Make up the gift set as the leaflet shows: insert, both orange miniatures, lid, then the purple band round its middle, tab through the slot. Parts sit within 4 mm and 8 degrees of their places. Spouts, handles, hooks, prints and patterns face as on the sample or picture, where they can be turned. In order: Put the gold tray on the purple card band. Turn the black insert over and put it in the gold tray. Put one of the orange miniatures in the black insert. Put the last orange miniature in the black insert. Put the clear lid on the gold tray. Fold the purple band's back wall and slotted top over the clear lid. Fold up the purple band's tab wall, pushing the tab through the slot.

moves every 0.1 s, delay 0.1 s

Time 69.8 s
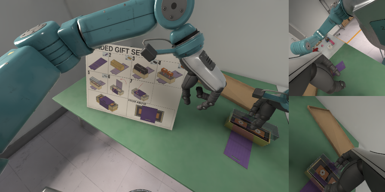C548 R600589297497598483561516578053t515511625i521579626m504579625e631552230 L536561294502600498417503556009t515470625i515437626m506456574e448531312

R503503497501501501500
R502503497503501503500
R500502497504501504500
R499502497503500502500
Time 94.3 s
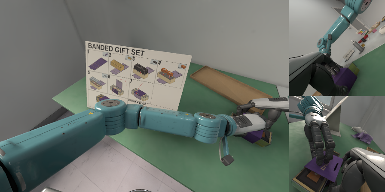C548 R606602302477594475424499565025t517519606i516575607m506544574e630556230 L595596290561578514423562485043t515483624i521425625m504425625e476577294

R498501497
R498501497t501500501
R497501498 Lt498497500
R497502498 Lt498497499
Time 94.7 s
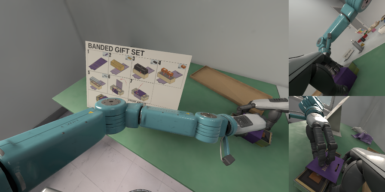C548 R606601301477594475424499565025t517520606i516575607m506544574e631556229 L595596290560579514422561485043t516482625i521425625m504424625e476576295

R498502498 L501502501m500500501
R498502498 L501502501499500502500
L502503501499500504500
L502504500499500506500
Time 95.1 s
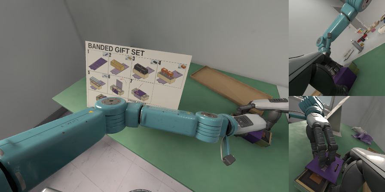C548 R605601300477594475425499566025t516520606i516574607m506544574e631556229 L595596290558580513421560485043t515482625i521425625m504425625e477575295

R499503499 L502504500499499507500
R499503499 L502503501499500506500t498497499
hold
Rt502499501i500500501 Lt499497499m501501501
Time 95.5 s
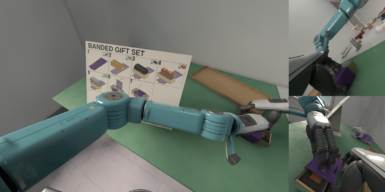C548 R605602300477594475425499566025t516520606i516574607m506544574e631556229 L596597290552584513417554484042t515482624i521425625m504424625e479570296

hold
hold
R502502503t500493504i499507504 Lt498504500i500494501m500494501
R506500507t497487511i499510509 L500503500t498509500i500491501m500489501
R511493513501500499500t497487510i499512509 L498499497t498510500m500488500
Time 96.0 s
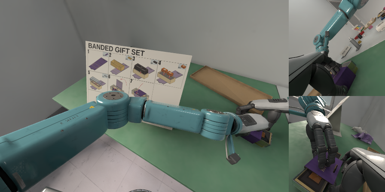C548 R606602301477594475424499565030t517516609i516578610m506544574e631556229 L596597290552584513417554484046t515483624i521422626m504422626e479570296

R513485515502500498500t499495505i500505505 L496491493t500507500m500491500
R511473513504500496500 L494478491t501503500m500499499e498488507
R508464510505500495500t500502499 L493469491t502500500m500503499e498481509
R506462507505500495500t500501499i500499499 L493464492e499478509
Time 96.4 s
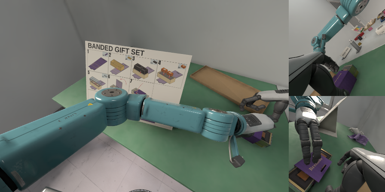C548 R610594307480596478424499565041t515508616i515585617m506544574e630555234 L594591287552585513417553484062t514491624i521416626m504413625e478568298

R505466506505500496500 L494464493m500502500e500473509
R504475505504500497500 L495471495e500471509
R503484503502500498500 L497481496e500479506
R501493501 L499491498e500490502
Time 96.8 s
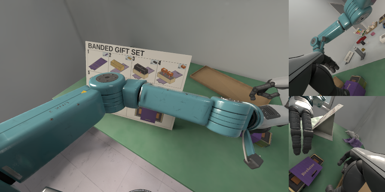C548 R613581309486598484424499565040t515509615i515584616m506544574e630550235 L591578285551585513417553484060t515491624i521416626m504415625e478557302

hold
R500500500
hold
L500500500
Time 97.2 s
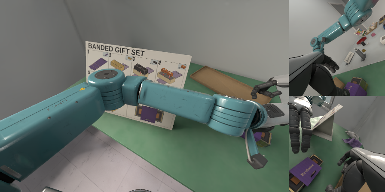C548 R613580309486598484424500565040t515509615i515584616m506544574e630549236 L591577285551585512417553484060t515491624i521416626m504415625e478555302

hold
hold
hold
hold
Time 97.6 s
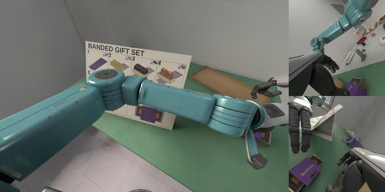C548 R613580309486598484424500565040t515509615i515584616m506544574e630549236 L591576285551585512417553484060t515491624i521416626m504415625e478555302

hold
hold
hold
hold
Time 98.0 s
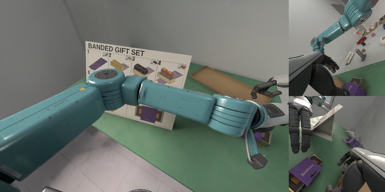C548 R613580309486598484424500565040t515509615i515584616m506544574e630549236 L591576285551585512417553484060t515491624i521416626m504415625e478555302

done
